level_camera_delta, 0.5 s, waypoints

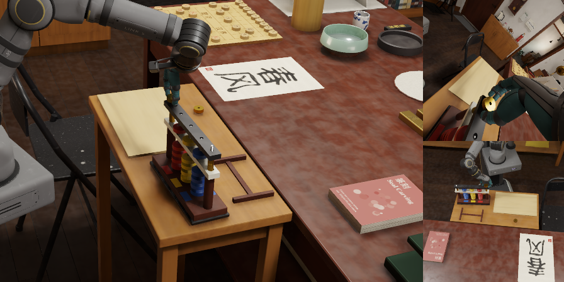R -38 755 1394, 0 100 0, -24 0 97, 31, tips 12 18 104, 20 61 105, 5 62 105. Base. Camera 944, 3 53 85, 100 -6 0

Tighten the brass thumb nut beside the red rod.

R499499499501503501489t500505500i500494500m500494500 B500500500
